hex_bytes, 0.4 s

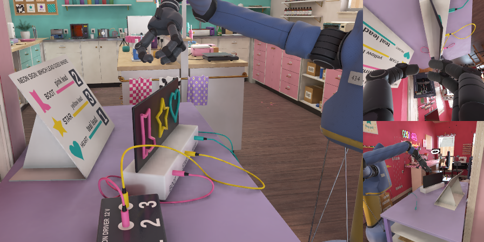R -78 126 991, -21 75 -63, 87 -14 -47, 19, tips 0 -21 159, 15 20 160, -15 20 160. Base. Camera 391, 0 30 95, 100 1 0

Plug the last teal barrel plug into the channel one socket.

A6F58E6C19149EFDFBE01800800800800800800800800800800800800
